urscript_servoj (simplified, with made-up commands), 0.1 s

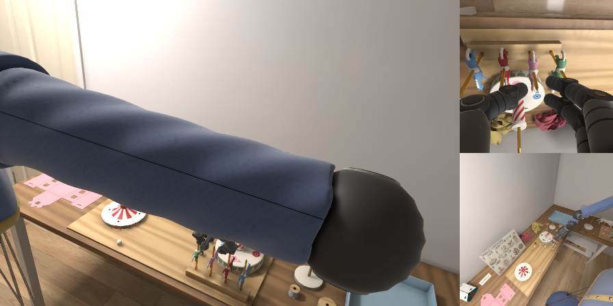R joints 82 69 -115 123 -39 -22 28, 606 -332 934, 30 25 -92, -25 95 18, 25, tips 0 -24 176, 15 23 178, -15 23 179. Torso joints 898. Base. Camera 16 -803 1645, 71 54 -45, 64 -76 10
servoj([1.4255, 1.2105, -2.0037, 2.1469, -0.6768, -0.3884, 0.4882])
rq_move(213)
set_thumb([0.000, -0.024, 0.176])
set_index([0.015, 0.023, 0.178])
set_middle([-0.015, 0.023, 0.179])
set_torso([0.898])
set_base([0.000, 0.000, 0.0000])

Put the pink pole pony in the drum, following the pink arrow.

servoj([1.3939, 1.1972, -2.0294, 2.1202, -0.6107, -0.4033, 0.4478])
set_base([0.000, 0.000, -0.0003])
